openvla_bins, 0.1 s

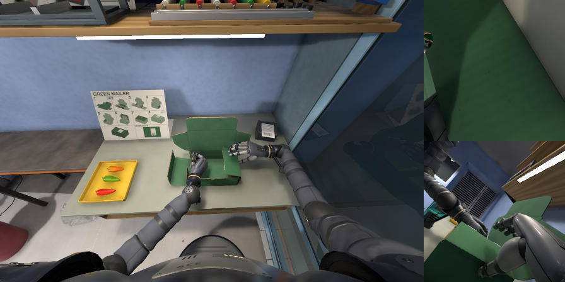R 120 84 691, -80 39 45, -60 -51 -62, 85, tips 15 0 126, 21 98 127, 4 102 125, -12 98 122, -28 96 107. L -93 95 752, -51 -45 73, -84 42 -33, 0, tips 13 -41 123, 20 -53 125, 4 -53 126, -12 -47 122, -27 -49 109. Base. Head 0 50. Camera 704, 0 -64 -77

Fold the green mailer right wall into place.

128 129 130 128 129 127 220 128 129 128 128 128 128 128 128 128 128 128 128 128 128 128 128 128 128 128 128 128 0 128 128 128 128 128 128 128 128 128 128 128 128 128 128 128 128 128 128 128 128
